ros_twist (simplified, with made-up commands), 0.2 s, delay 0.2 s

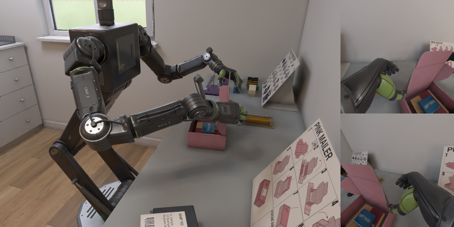R 551 -97 184, -5 76 -65, 96 21 17, 62, tips 14 8 124, 21 85 125, 4 86 125, -12 86 122, -27 84 110. L 518 212 184, 11 -76 -64, -98 0 -17, 61, tips 15 -9 125, 21 -85 126, 4 -85 125, -12 -86 122, -28 -89 109. Base. Camera 617 -973 590, -29 86 -42, 95 31 -1

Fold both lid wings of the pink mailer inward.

right_twist: {linear: {x: -0.009, y: 0.012, z: -0.002}, angular: {x: 0.00, y: 0.00, z: 0.00}}
right_gripper: {position: 0.061}
right_thumb: {thumb_x: 0.006, thumb_y: -0.002, thumb_z: -0.001}
right_index: {index_x: 0.000, index_y: 0.000, index_z: 0.000}
right_middle: {middle_x: 0.000, middle_y: 0.000, middle_z: 0.000}
right_ring: {ring_x: 0.000, ring_y: 0.000, ring_z: 0.000}
right_little: {little_x: 0.000, little_y: 0.000, little_z: 0.000}
left_twist: {linear: {x: -0.009, y: -0.017, z: -0.001}, angular: {x: 0.00, y: 0.00, z: 0.00}}
left_gripper: {position: 0.061}
left_thumb: {thumb_x: 0.004, thumb_y: 0.005, thumb_z: -0.007}
left_index: {index_x: 0.000, index_y: 0.000, index_z: 0.000}
left_middle: {middle_x: 0.000, middle_y: 0.000, middle_z: 0.000}
left_ring: {ring_x: 0.000, ring_y: 0.000, ring_z: 0.000}
left_little: {little_x: 0.000, little_y: 0.000, little_z: 0.000}
cmd_vel: {linear: {x: 0.000, y: 0.000}, angular: {z: 0.00}}
